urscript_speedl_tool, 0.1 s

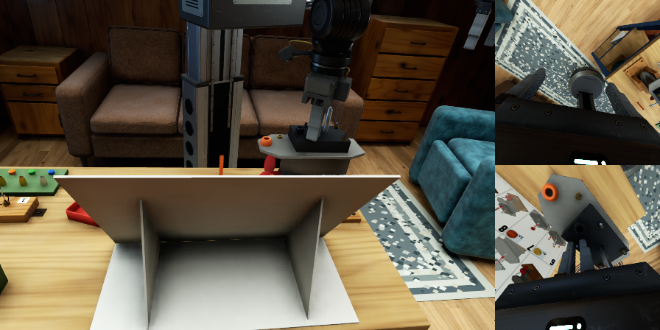R 153 272 565, 0 100 0, 42 0 91, 9. L 565 116 796, 0 100 0, -80 0 -61, 110. Base. Camera 484, 4 54 84, 100 -8 0

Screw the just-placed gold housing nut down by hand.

speedl(in_tool([0.000, 0.000, 0.000, 0.00, 0.00, 0.36]), a=5) # right
rq_move(199) # right
speedl(in_tool([0.000, 0.000, 0.000, 0.00, 0.00, 0.00]), a=5) # left
rq_move(0) # left
set_base([0.000, 0.000, 0.00])
